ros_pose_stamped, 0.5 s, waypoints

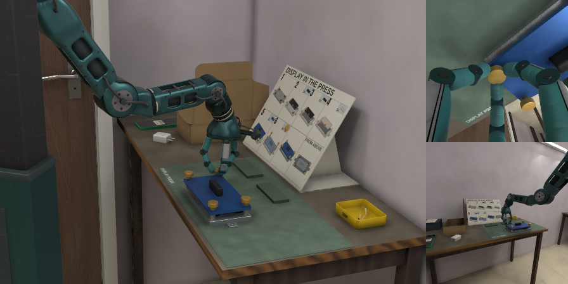R 428 -335 58, -12 8 -99, -82 55 14, 20, tips 0 -19 151, 16 9 151, -16 9 151. Base. Camera -1162 -755 731, 91 25 -34, 27 -96 2
pose: {position: {x: 0.4285, y: -0.3351, z: 0.0583}, orientation: {x: 0.471, y: -0.879, z: -0.062, w: 0.032}}
gripper: {position: 0.0200}
thumb: {thumb_x: 0.0000, thumb_y: -0.0187, thumb_z: 0.1512}
index: {index_x: 0.0156, index_y: 0.0090, index_z: 0.1512}
middle: {middle_x: -0.0158, middle_y: 0.0091, middle_z: 0.1512}
base: {forward: 0.0000, left: 0.0000, turn_left: 0.000}

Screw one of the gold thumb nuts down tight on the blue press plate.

pose: {position: {x: 0.4279, y: -0.3348, z: 0.0594}, orientation: {x: 0.614, y: -0.787, z: -0.046, w: 0.035}}
gripper: {position: 0.0227}
thumb: {thumb_x: 0.0000, thumb_y: -0.0199, thumb_z: 0.1513}
index: {index_x: 0.0166, index_y: 0.0090, index_z: 0.1512}
middle: {middle_x: -0.0169, middle_y: 0.0092, middle_z: 0.1513}
base: {forward: 0.0004, left: 0.0000, turn_left: 0.000}
